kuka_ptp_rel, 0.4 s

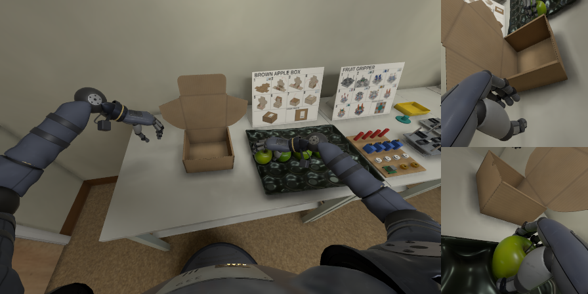R joints 16 52 -23 96 97 -54 -56, 512 -256 49, 15 26 -95, 48 83 30, 73, tips 16 4 125, 21 90 126, 4 93 125, -13 90 122, -27 89 109. L joints 62 49 -54 87 94 -74 -40, 573 219 170, 0 0 -100, -34 94 0, 30, tips 15 -24 125, 21 -69 125, 4 -70 125, -13 -71 122, -28 -72 109. Torso joints 661. Camera 127 -9 608, 64 -7 -77, -12 -99 0

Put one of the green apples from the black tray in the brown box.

R: PTP_REL {A1 1.84, A2 2.52, A3 1.06, A4 3.73, A5 0.17, A6 -1.69, A7 4.92}
R: GRIP(57.9)
R: SET_ring({ring_x 0.8, ring_y -2.2, ring_z 0.0})
L: PTP_REL {A1 -0.04, A2 0.09, A3 0.03, A4 0.12, A5 0.02, A6 0.03, A7 0.03}
L: GRIP(29.8)
